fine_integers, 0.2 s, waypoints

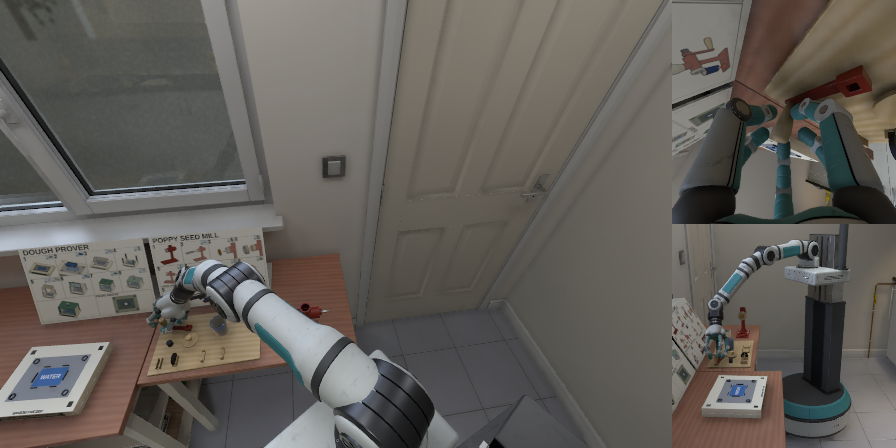R 799 288 797, 26 56 -79, -69 68 25, 38, tips 0 -27 147, 26 -9 147, 16 22 146, -16 22 146, -26 -9 146. Base. Camera 10 136 1731, 58 -47 -67, -63 -78 0
79920,28811,79680,-9128,24342,6254,3766,0,-2688,14683,2558,-856,14667,1568,2158,14650,-1603,2163,14624,-2585,-876,14613,0,0,0

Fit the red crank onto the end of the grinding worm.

79987,28732,79629,-9127,24342,6254,2910,0,-2088,14683,2058,-656,14667,1268,1758,14650,-1303,1863,14624,-2185,-676,14613,-4,-42,-1
